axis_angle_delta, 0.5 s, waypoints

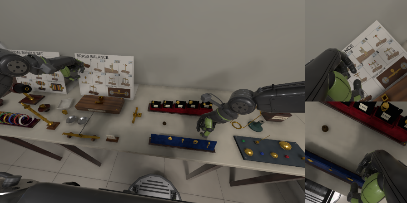R 335 -183 104, -55 27 -79, 82 -1 -57, 11, tips 18 28 106, 18 66 108, 6 44 75, -10 40 66, -21 39 60. L 502 412 270, 37 -7 -93, -91 17 -37, 6, tips 18 -32 106, 18 -63 108, 6 -43 74, -10 -40 66, -22 -40 59. Base. Camera 101 10 552, 68 8 -73, 11 -99 0

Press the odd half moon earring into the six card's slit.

right position: 0.0 -0.1 -2.5; rotation: 0.11 -0.86 -0.49 0.3; gripper: 1.2; thumb: 0.0 -0.1 0.0; index: 0.0 0.0 0.0; middle: 0.0 0.0 0.0; ring: 0.0 0.0 0.1; little: 0.0 0.1 -0.1
left position: 0.0 0.0 0.0; gripper: 0.6; thumb: 0.0 0.0 0.0; index: 0.0 0.0 0.0; middle: 0.0 0.0 0.0; ring: 0.0 0.0 -0.1; little: 0.1 0.0 -0.1
base: 0.0 0.0 0.0
